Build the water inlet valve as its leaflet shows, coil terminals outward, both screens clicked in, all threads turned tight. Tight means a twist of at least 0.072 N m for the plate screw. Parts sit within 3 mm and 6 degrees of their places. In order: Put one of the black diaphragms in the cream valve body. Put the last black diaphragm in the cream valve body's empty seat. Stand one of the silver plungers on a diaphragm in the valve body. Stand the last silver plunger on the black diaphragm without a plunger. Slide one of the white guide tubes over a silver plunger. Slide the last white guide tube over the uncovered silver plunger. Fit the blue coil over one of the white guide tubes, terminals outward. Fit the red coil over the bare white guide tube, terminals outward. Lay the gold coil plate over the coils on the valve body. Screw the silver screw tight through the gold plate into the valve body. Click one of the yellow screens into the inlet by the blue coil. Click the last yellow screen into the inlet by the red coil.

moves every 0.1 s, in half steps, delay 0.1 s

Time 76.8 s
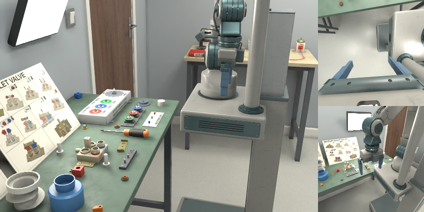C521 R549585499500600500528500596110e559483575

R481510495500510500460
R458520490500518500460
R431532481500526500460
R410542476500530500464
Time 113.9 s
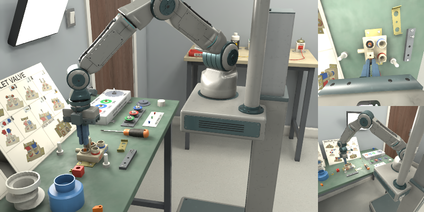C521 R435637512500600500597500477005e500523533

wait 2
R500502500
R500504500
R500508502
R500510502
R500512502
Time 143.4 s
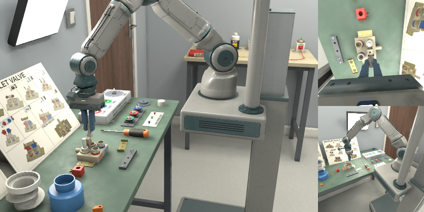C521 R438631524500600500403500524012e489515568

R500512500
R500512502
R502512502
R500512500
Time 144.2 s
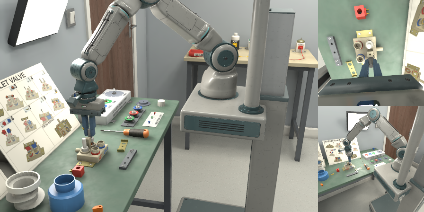C521 R438636523500600500403500524012e487518567

R500512500
R500510500
R500508500
R500506500
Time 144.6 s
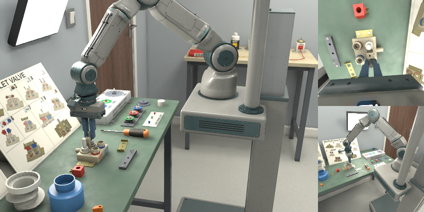C521 R438638523500600500403500524012e486519566

R500508500
R500506500
R500500500
hold
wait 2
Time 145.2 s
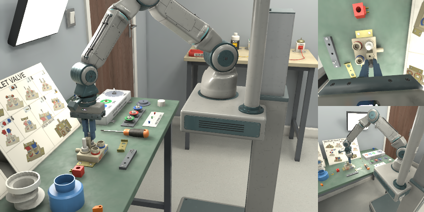C521 R438639523500600500403500524012e486520566

hold
hold
R500500500500500500515
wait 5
R502478500
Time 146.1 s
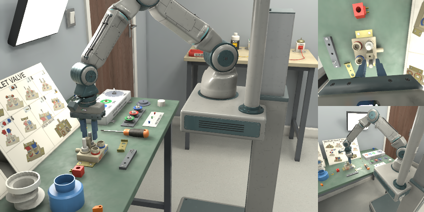C521 R438639523500600500403500524027e486520566

R502454502
R501438504500502500500
R498440512498506500500
R487446536498516500500
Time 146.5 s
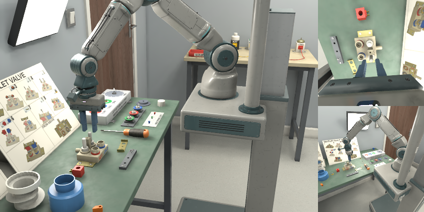C521 R438630524500600500403500525027e489516568

R479452567496522501500
R471462595496530501500
R466472608494532503519
R465482612494536503500
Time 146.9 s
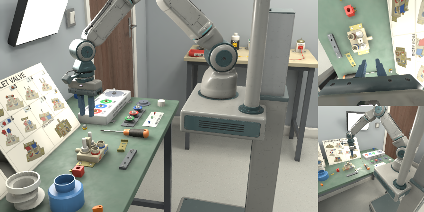C521 R433621538499600497409500540028e493510576

R465486612494538503500
R463488614494540503500
R463492614495542505500
R463494614495546505500
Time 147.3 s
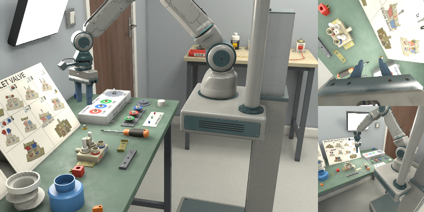C521 R426618561496600494422501563046e496507587

R463496614495548505500
R463498614497548506500
R464500616497548506500
R463500614497548506500
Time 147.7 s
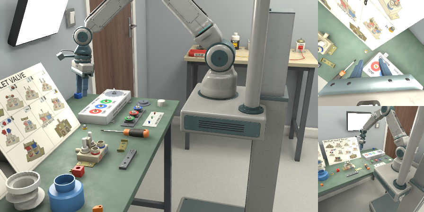C521 R419617584489599493447500585046e496507596

R462502616497548508500
R464504618497548508500
R464504616499548508500
R464506616499548508500
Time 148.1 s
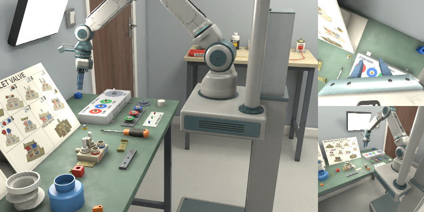C521 R412618607482598495478501598046e495510603

R462508616499548508500
R464510618499546508500
R464512618501544508500
R464516616503542508500
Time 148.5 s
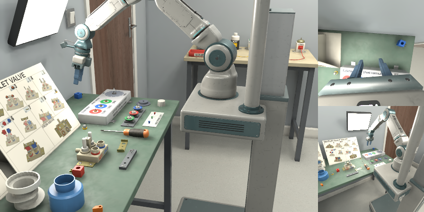C521 R405620631476597502511501599046e492515609

R466518616503540506500
R466524616503536506500
R469528611503534506500
R472536591503530506500
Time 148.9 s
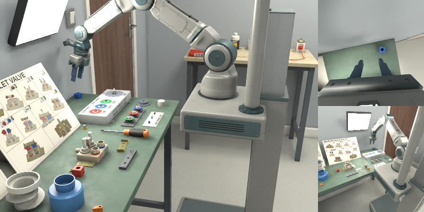C521 R398624654474596510537500593046e486526616

R479540569503526506500
R488548542503518504500
R495552519
R498546502500504500500
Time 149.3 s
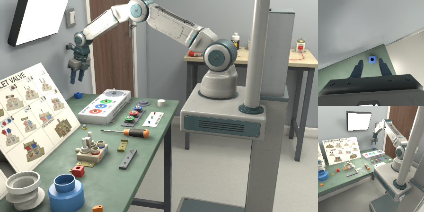C521 R395632667474595515551500586046e481537620

R500534498
R500516500
hold
hold
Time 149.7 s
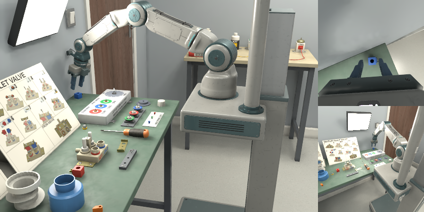C521 R394638667474595516552500585046e479542621

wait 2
R500482498
R500464500
R502450500
R504454501
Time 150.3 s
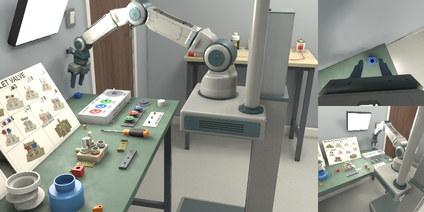C521 R394635667474595516552500585046e480540621

R504488501500498502500
R502528502
R502554502500500500500
R500552502
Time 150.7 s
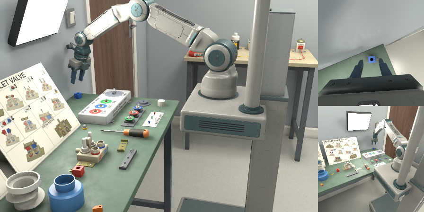C521 R395632667473595516551500586046e481538621

R500540500
R500526500
R500514500
hold
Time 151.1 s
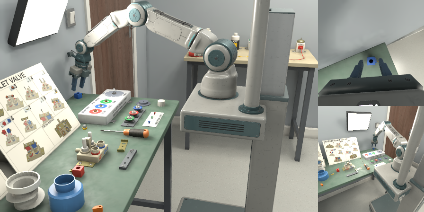C521 R395641667473595516552500586046e479542622

hold
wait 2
R500508500500500500491
R498518500
R498526500
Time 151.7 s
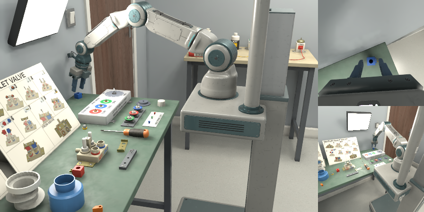C521 R395642667473595516552500586046e479543622

R500526500
R502526500
R500522500
R500518500
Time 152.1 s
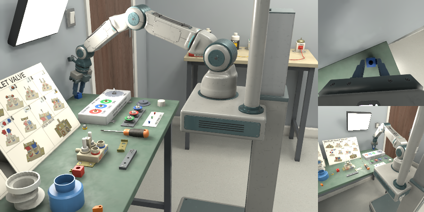C521 R395647667473595516552500586037e478546622

R500512498
hold
R500508500
R500506500500500500463
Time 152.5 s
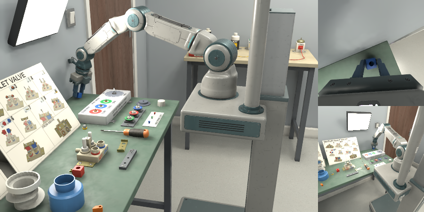C521 R395649667473595516552500586037e478547622

hold
hold
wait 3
R500500500500500500500
hold
